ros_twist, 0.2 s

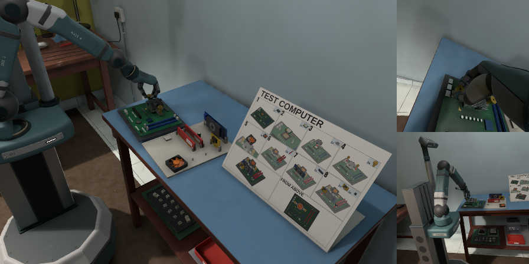R 139 537 68, -16 7 -98, 41 91 0, 12, tips 16 33 124, 22 61 125, 4 58 124. Base. Camera 1206 -12 735, -64 49 -59, 61 79 0

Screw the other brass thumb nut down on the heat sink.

twist: {linear: {x: 0.000, y: 0.000, z: 0.000}, angular: {x: 0.00, y: 0.00, z: 0.00}}
gripper: {position: 0.000}
thumb: {thumb_x: 0.000, thumb_y: 0.000, thumb_z: 0.000}
index: {index_x: 0.000, index_y: 0.000, index_z: 0.000}
middle: {middle_x: 0.000, middle_y: 0.000, middle_z: 0.000}
cmd_vel: {linear: {x: 0.000, y: 0.000}, angular: {z: 0.00}}
